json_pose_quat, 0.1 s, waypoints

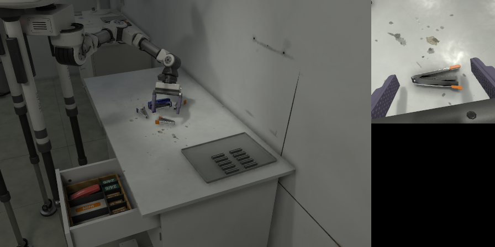R 622 28 211, -8 -57 -82, -99 11 2, 104. Base. Camera 844 -1331 942, -8 86 -50, 100 9 0
{"arm": {"position": [0.622, 0.028, 0.211], "rotation": [0.230, 0.637, -0.710, 0.193], "gripper": 0.104}, "base": [0.000, 0.000, 0.000]}

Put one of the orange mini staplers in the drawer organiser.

{"arm": {"position": [0.622, 0.026, 0.201], "rotation": [0.255, 0.629, -0.702, 0.215]}, "base": [0.000, 0.001, 0.000]}
